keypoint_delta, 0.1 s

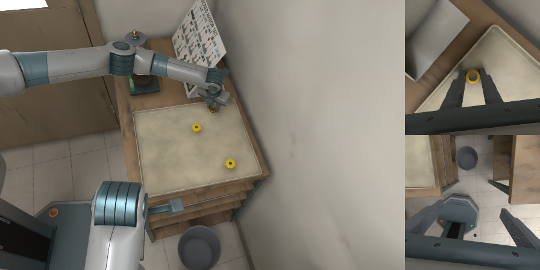R -91 678 121, 0 100 0, 7 0 -100, 128. L 133 1000 753, 12 97 23, 90 0 -44, 32. Base. Camera 1020, 7 85 51, 100 -8 0

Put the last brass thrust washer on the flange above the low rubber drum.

R500500500 L499494500494499503508499496 B500500500
